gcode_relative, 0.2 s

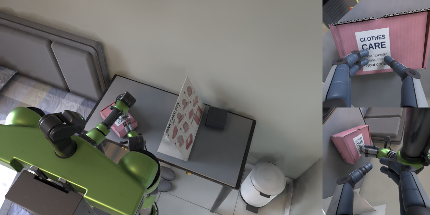R 454 51 226, 66 67 -34, 14 34 93, 16, tips 0 -17 146, 12 16 147, -12 16 146. L 578 170 92, -13 7 -99, 64 77 -3, 34, tips 0 26 146, 12 -25 147, -12 -24 147. Base. Camera -214 -414 1633, 51 20 -84, 38 -92 1

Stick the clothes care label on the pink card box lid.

T1 G91 G1 X2.4 Y0.2 Z-1.2 A0.0 B0.0 C0.0 S16.5
T2 G91 G1 X-10.9 Y6.6 Z5.6 A0.0 B0.0 C0.0 S36.2
M100 (base) 0.1 -0.1 -0.1
